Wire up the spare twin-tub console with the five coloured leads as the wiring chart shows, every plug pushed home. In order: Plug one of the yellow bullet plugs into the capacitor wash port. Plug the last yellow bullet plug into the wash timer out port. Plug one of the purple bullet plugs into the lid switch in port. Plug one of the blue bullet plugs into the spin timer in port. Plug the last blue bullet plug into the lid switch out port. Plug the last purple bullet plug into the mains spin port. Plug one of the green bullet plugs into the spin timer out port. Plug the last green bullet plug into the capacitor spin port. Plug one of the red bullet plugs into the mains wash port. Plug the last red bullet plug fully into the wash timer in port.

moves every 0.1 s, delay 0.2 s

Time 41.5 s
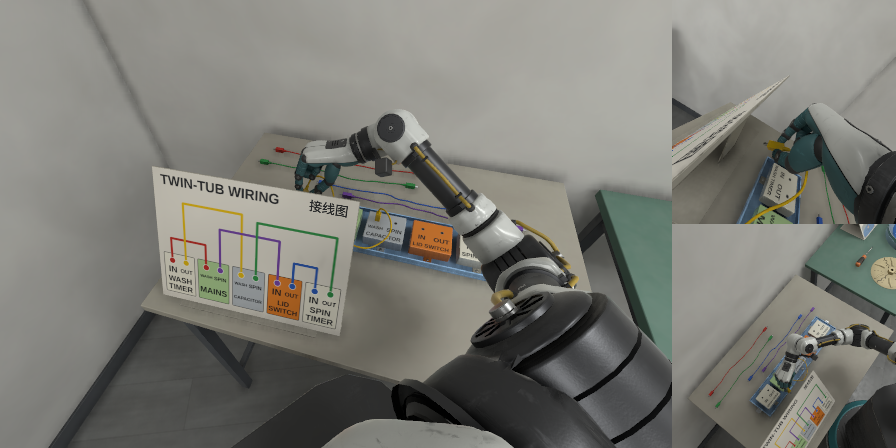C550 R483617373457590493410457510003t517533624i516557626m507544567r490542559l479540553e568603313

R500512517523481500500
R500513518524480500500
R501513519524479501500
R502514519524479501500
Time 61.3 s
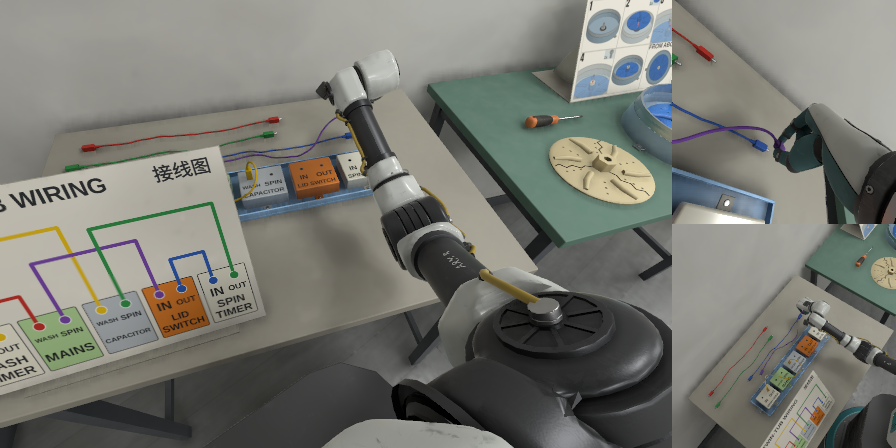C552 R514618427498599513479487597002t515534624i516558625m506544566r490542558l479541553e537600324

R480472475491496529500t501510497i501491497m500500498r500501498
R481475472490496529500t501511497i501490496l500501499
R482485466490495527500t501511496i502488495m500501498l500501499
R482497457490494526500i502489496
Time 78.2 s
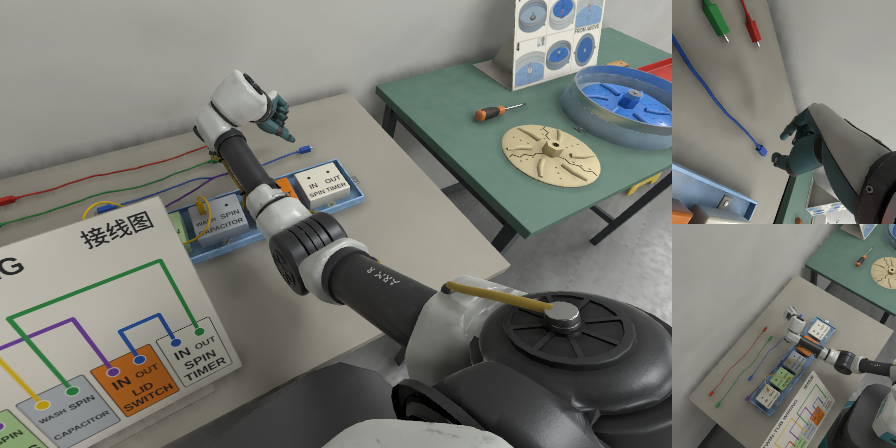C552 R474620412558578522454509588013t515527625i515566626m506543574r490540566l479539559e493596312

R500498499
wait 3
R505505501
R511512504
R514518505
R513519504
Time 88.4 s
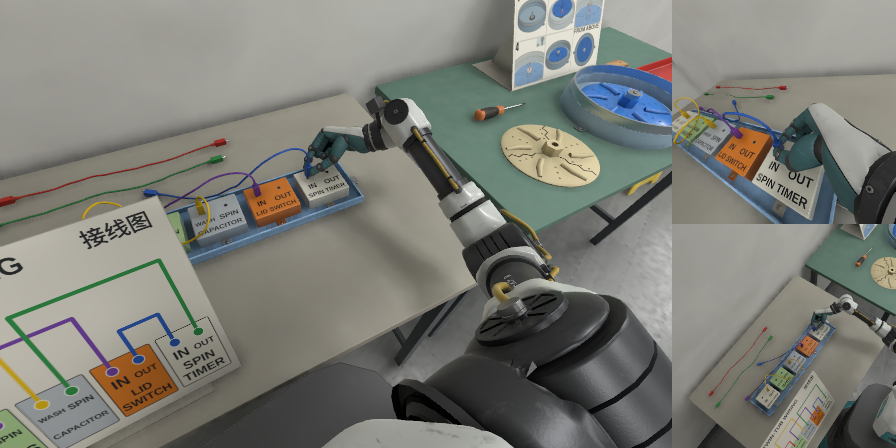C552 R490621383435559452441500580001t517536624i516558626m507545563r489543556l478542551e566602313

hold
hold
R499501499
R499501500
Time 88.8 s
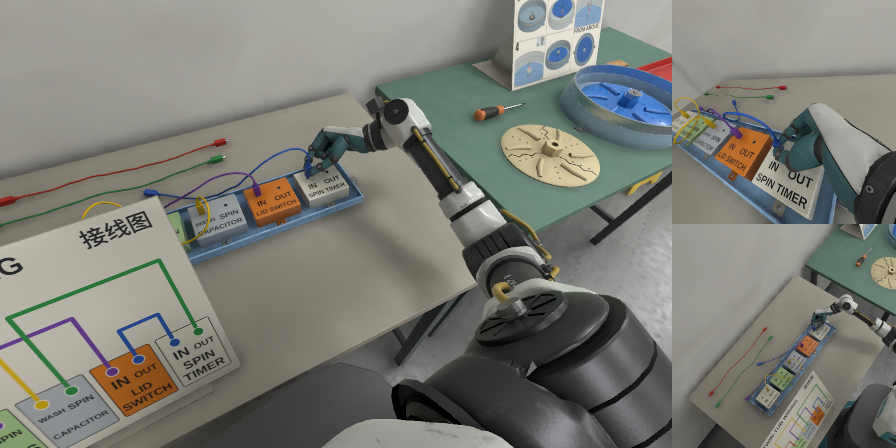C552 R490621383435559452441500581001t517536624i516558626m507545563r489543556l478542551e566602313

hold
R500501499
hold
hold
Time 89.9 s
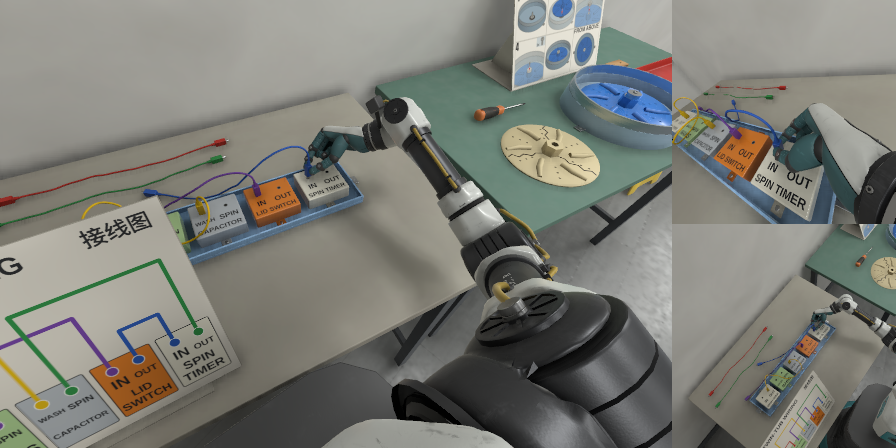C552 R489621383435560453441500580000t517536624i516558626m507545562r489543556l478542551e566603313

R499505498500493499500
R499506498
R500507497499504499500
R502507495500512499500
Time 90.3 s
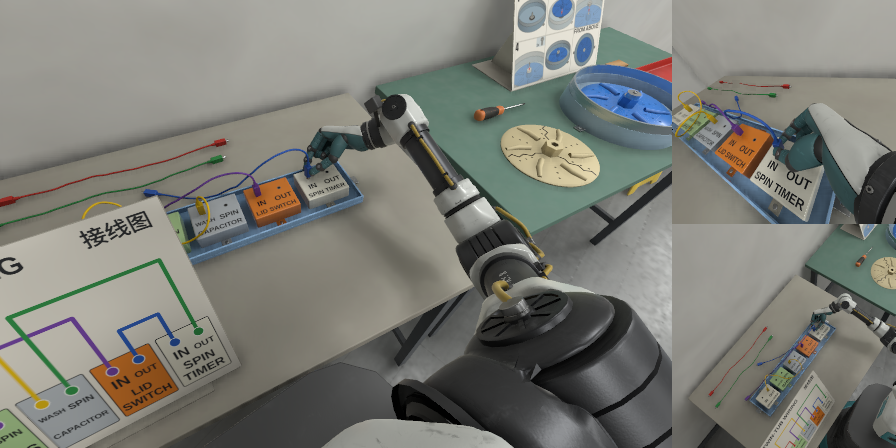C552 R489621383439561449435499576000t517536624i516557625m507545562r489543556l478542551e563602315

R503507494500517499500
R502507493499517499500t499527488
R500507495499507499500
R499507498499496499500
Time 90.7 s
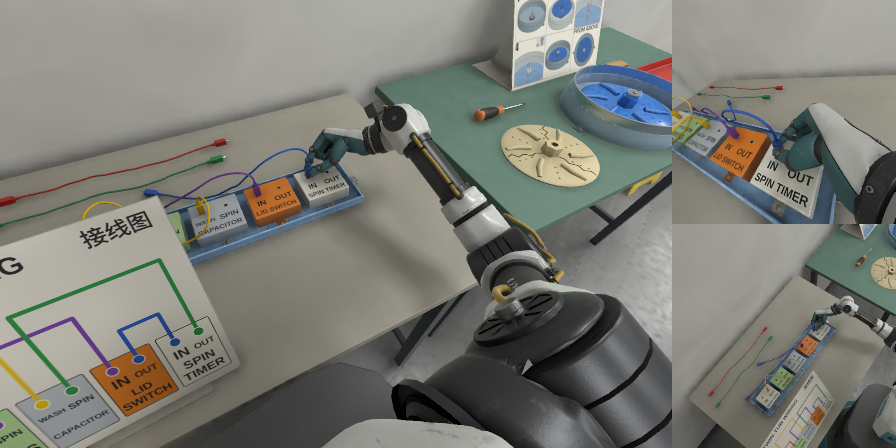C552 R490622383432561461449499586000t518536624i516557625m507545562r489543556l478542551e572604308

R498507500499489499500
R498507499499488499500
R498507498500492499500
hold
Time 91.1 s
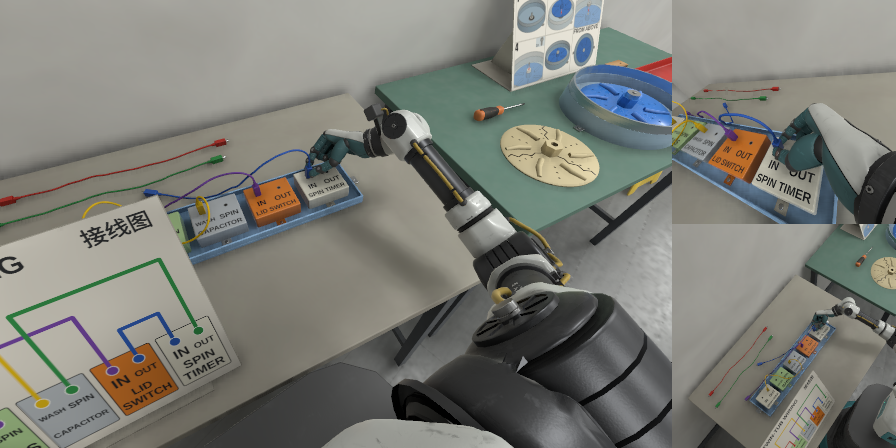C552 R490622383434561457445499583000t518536624i516557625m507545562r489543556l478542551e568603312

hold
R498506495500504496500
R497505494501509494500t498528487i505472486
R498505493501512495500
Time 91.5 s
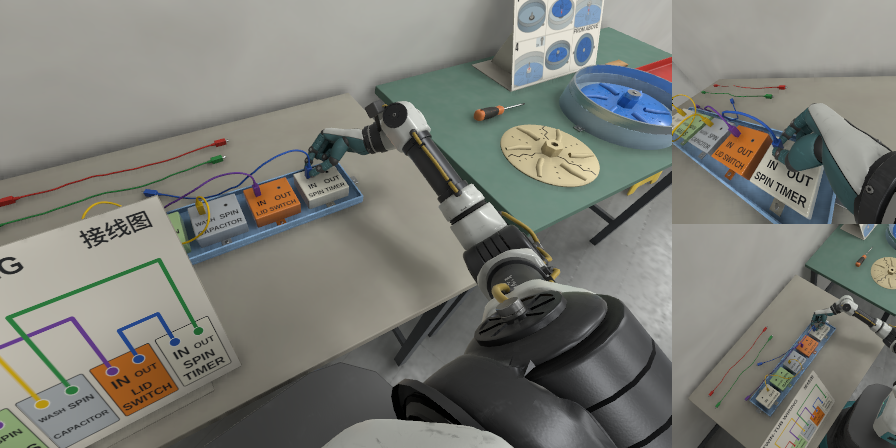C552 R490622383435561455441498581000t518536624i516557625m507545562r489543556l478542551e567603312

R499506495500510498500t501528487
R499507497499502499500
R498507499499494499500
R498507500499489499500
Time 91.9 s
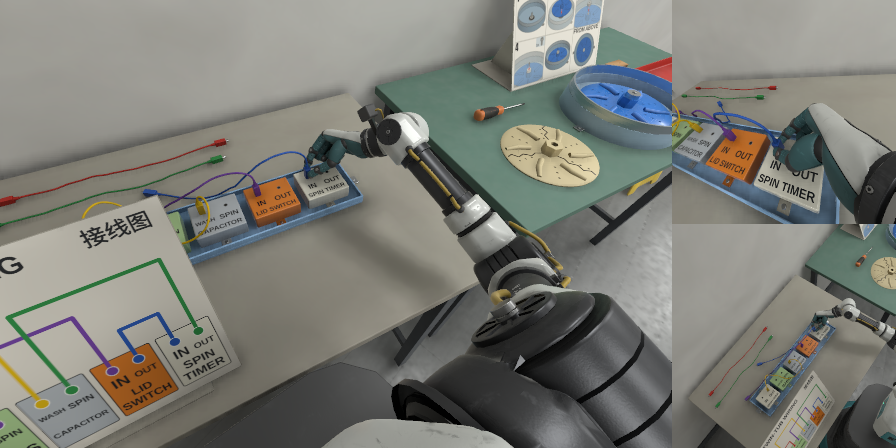C552 R489622383432565465453499588000t517536624i517557625m507545562r489543556l478542551e571605308

R498507499499488499500
R498507498
R498507497500497499500
hold
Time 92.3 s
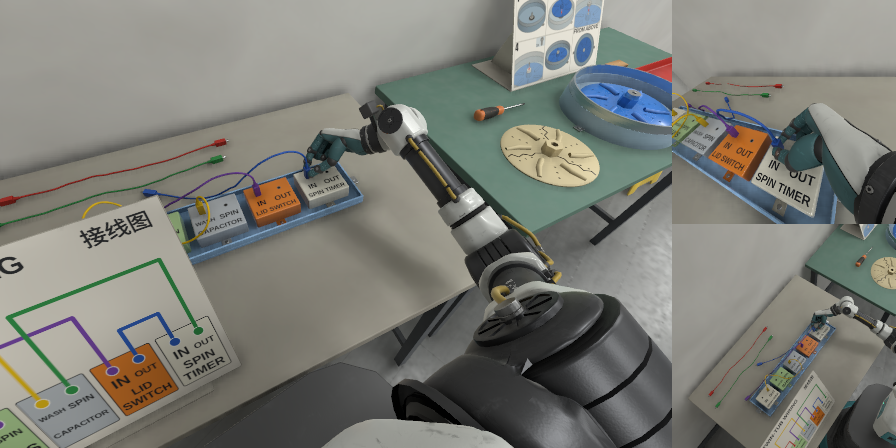C552 R489622383438565456442500581000t518536624i517557625m507545562r489543556l478542551e566604312

hold
R499504497t500521491i503478490
R498501498t500507498i501492498
R498501498t500499500i500501500
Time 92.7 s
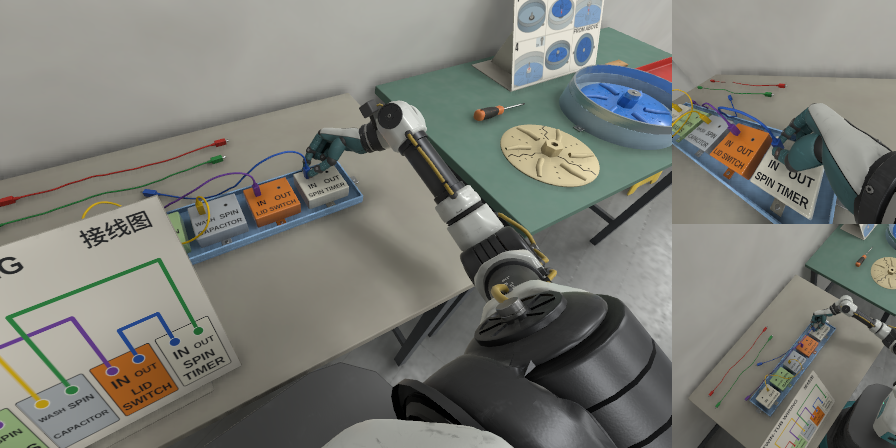C552 R489622383438565456441499581000t518536624i517557625m507545562r489543556l478542551e566604312

Rt500497500i500503500
R498498497499500501500t500497500i500503500
R499494498498500502500
R500492499498500502500t500499500i500502500m500500501r500500501l500500501
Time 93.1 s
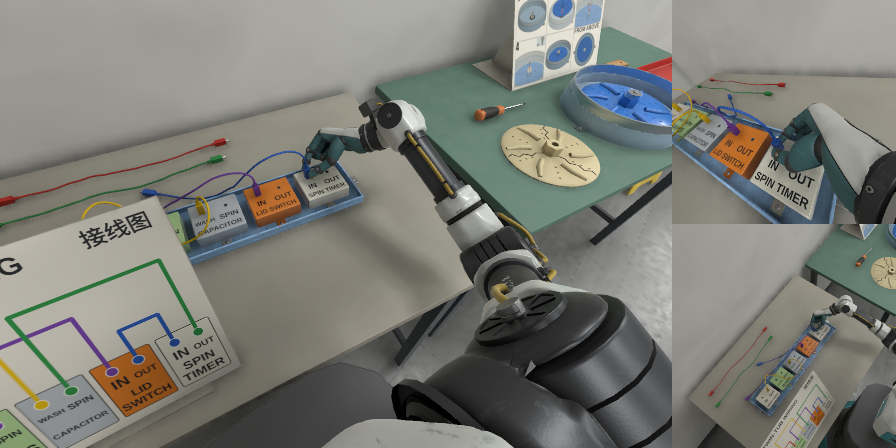C552 R489622382439565455441500581005t519533624i517560626m507545562r489543556l478542551e566604312

R500493499499500502500t498499500i499501500m500499505r501498503l501498503
R499495499499500502500i499501500m500499506r501497504l501497504
Rt498499500i499501500r500498506l501498506
Rt498499501i499501500m500498504r500499504
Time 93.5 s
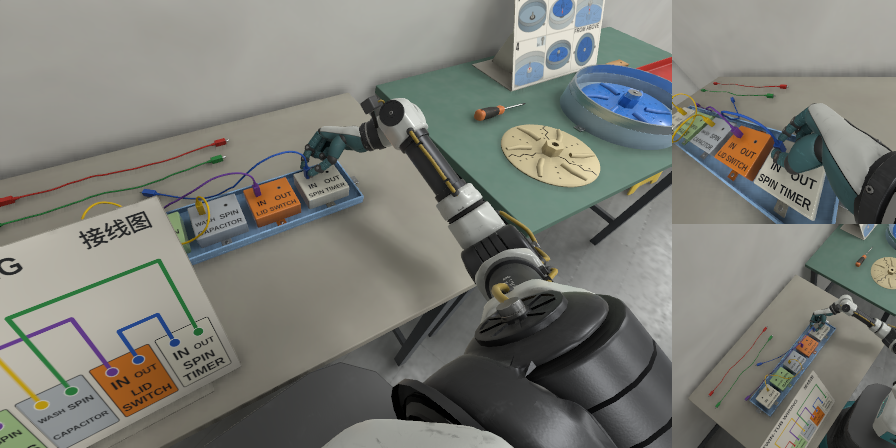C552 R488620382437562453441500581007t518531624i516562626m507544566r490542558l478540553e566603312

Rm500498504l500500503
Rt499505500i500494500m499500505r500500504l500500502
Rt499507500r500500503
Ri501493500
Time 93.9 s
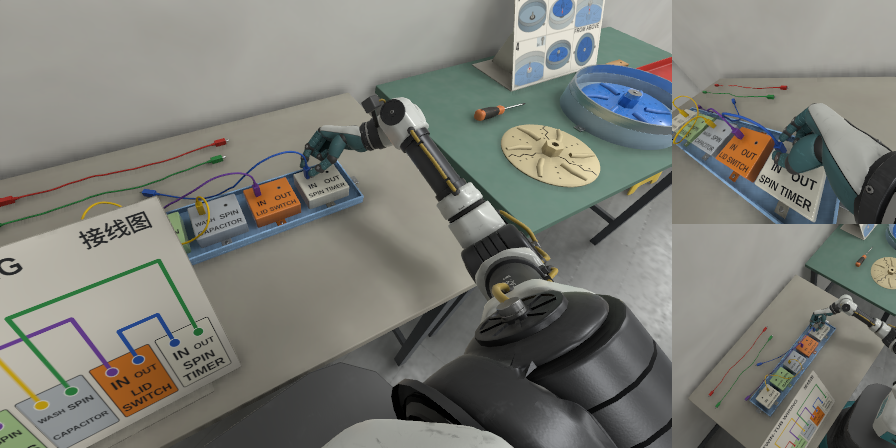C552 R488620382436561453441500581007t515530625i515563626m507542571r490540563l479539558e566603312

Rt500502499i500497499
Rt501508497i502491497m500500499r500500499l500500499
Rt501515494i502485494m500500497r500500497l501500497
Rt502519493i503483493
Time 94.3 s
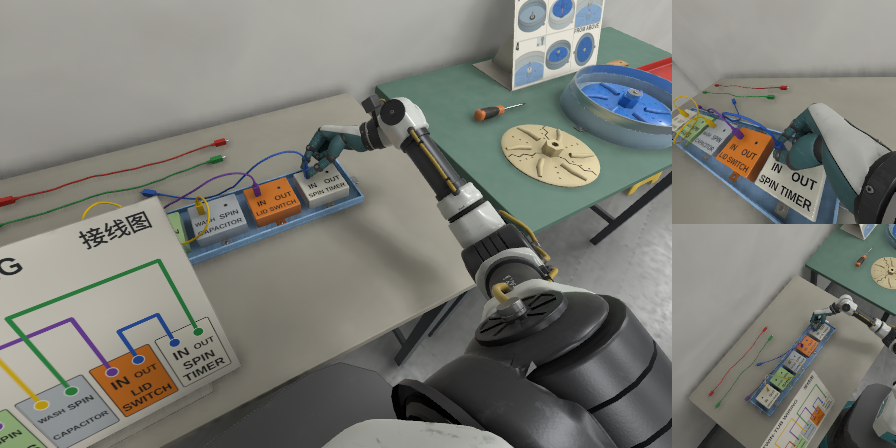C552 R488620382436561453441500581003t515534625i516558626m506543574r490540566l479539559e566603312

Rm500500497r500500497l501501497
Rt502517494m500500497r500500497
Rm500500497r500500497l500500498
Rm500500497r500500497l500500498
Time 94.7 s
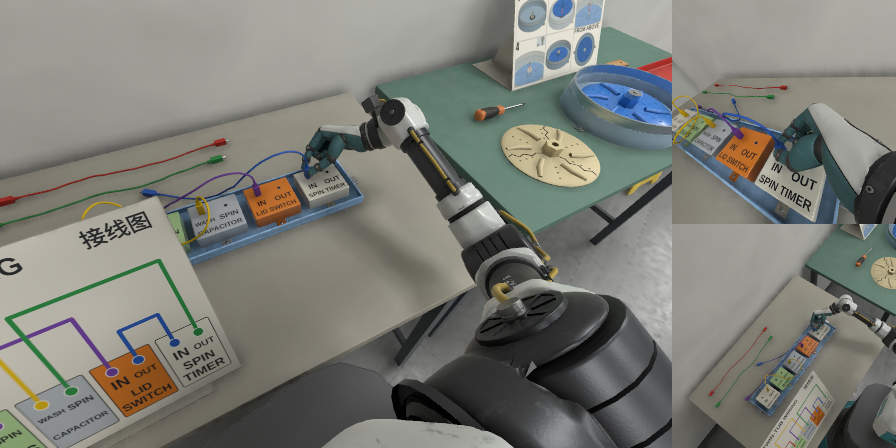C552 R488620382436561453441500581000t515535624i516557626m506543570r490540562l479540556e566603312

Rt502521492i503480491m500500497r500500497l500500498
R500499498t504532485i506470484m500500497r500501498l500501498
R501499497t505536482i507466481m500500497
R501501497500500499500i507466480r499501499l500501499
R501502498m500501498r499501499l500501499
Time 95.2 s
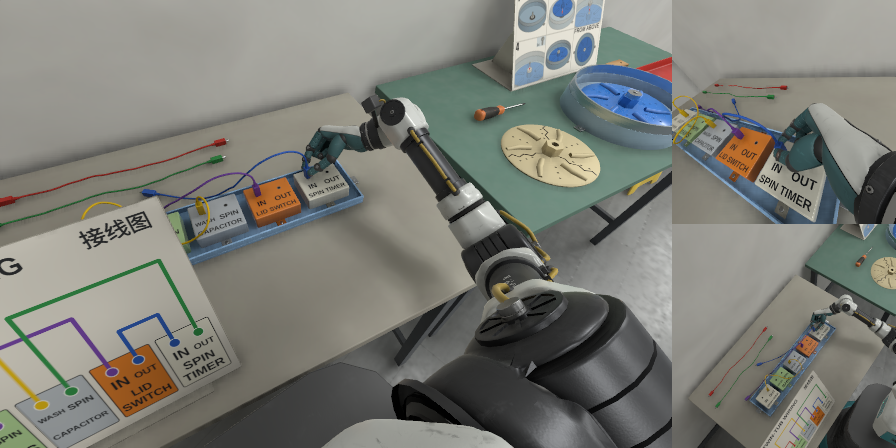C552 R488620382436561453441500581000t515535624i516557625m506544566r491540558l479540553e567603312

R500503498500497499500t505536482
R500504499500494500500
R500506499500493500500i507465480m500500499r500501499
R500507498500495499500
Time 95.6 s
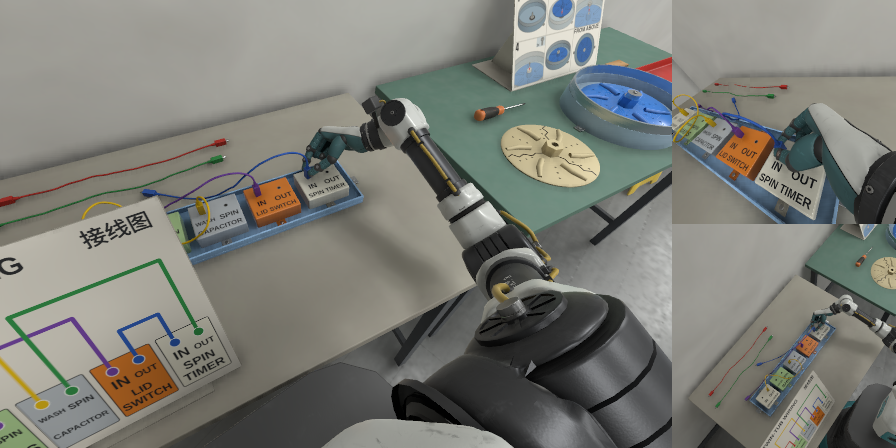C552 R489620382438562452439500579000t515536624i517557625m506545564r490541557l478541552e565603314

R501508497500504499500
R502509496499513499500
R503509495499517499500
R503509495499517499500
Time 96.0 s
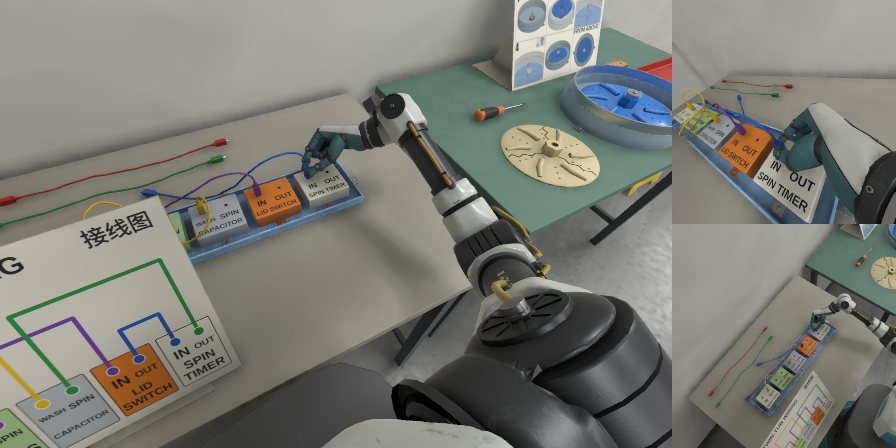C552 R489621383437561452439499579000t517536624i516557625m506545563r490542556l478541551e567603312

R501509496499507499500
R499508498499496499500
R499507499499489498500
R499507499499488498500
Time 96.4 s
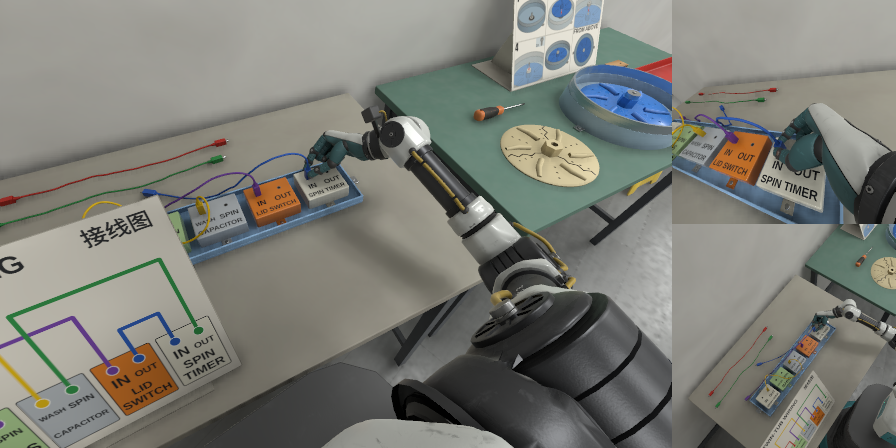C552 R489621382430561462452499588000t516536624i516557625m506545563r490542556l478541551e571604309

R499506498500492499500
hold
hold
R500502496499499498500
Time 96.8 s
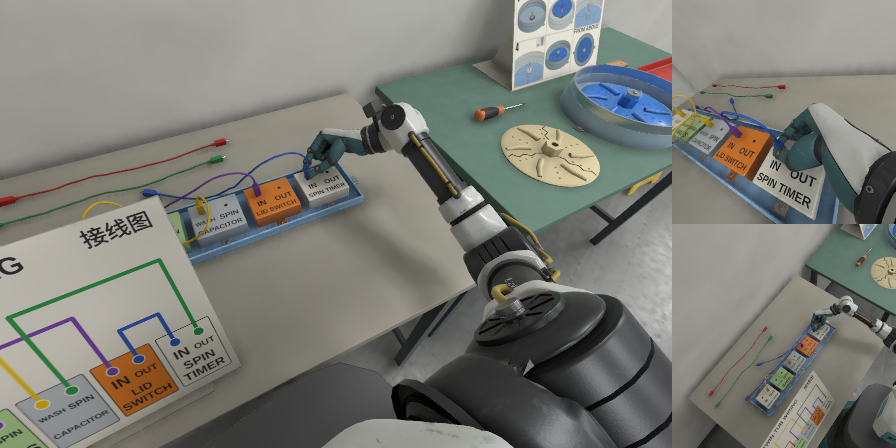C552 R489622382436561454441499581000t517536624i516557625m506545563r490542556l478541551e567603312

R500499497
R499497497
R500496497
R500496497
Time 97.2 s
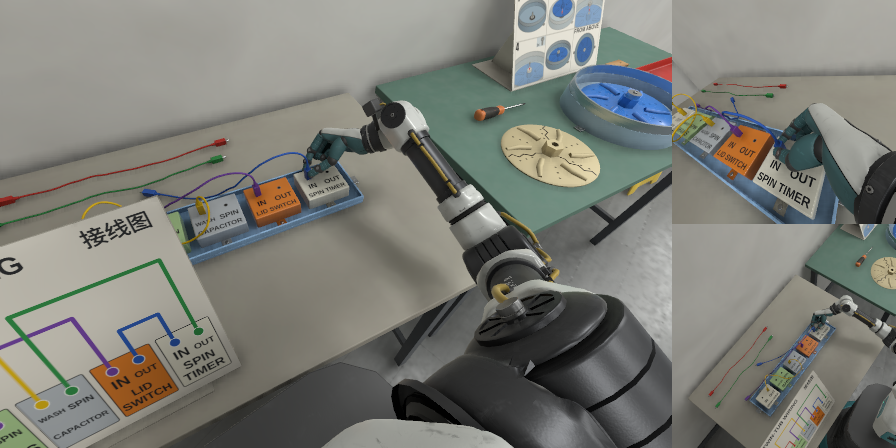C552 R489621382437562453441500581000t516536624i516557625m506545563r490542556l478541551e567603312

hold
hold
R500496497
R500495497
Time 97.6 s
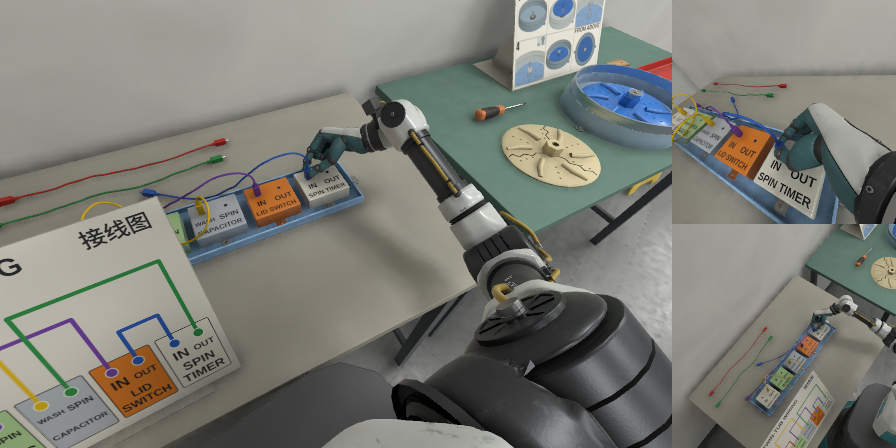C552 R489621382437562453441501581000t515536624i516558626m506545563r490542556l478541551e567603311

hold
hold
hold
R500497498t503519493i503480492
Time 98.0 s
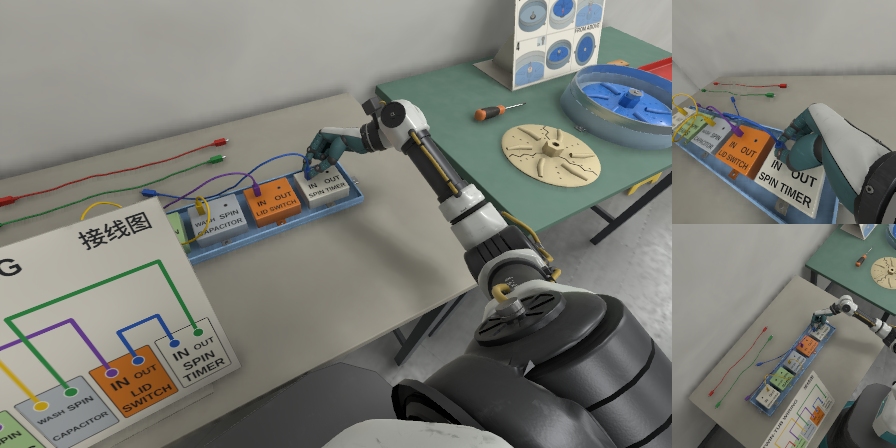C552 R489621381437562453441501581000t514537624i516558626m506545563r490542556l478541551e567603311

Rt501500500i500499500
R500498499t500498500i500502500
Rt500496500i500504500
Rt501495500i500504499m500500502r500499502l500499502
Rm500497504r500499504l500499504
